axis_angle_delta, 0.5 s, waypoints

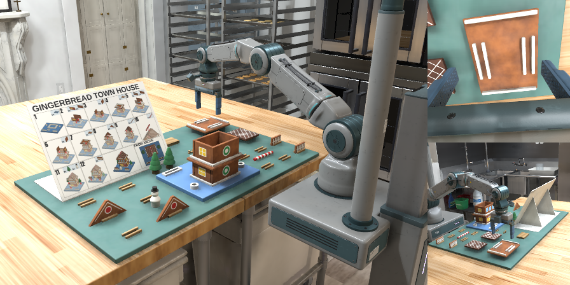R 743 -101 1015, -1 0 -100, 100 -3 -1, 110. Base. Camera -483 1089 1547, 66 -66 -37, -71 -71 0

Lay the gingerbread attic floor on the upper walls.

position: 1.0 -1.0 -3.3; rotation: -0.11 -0.20 0.97 2.5
base: 0.0 0.0 0.0
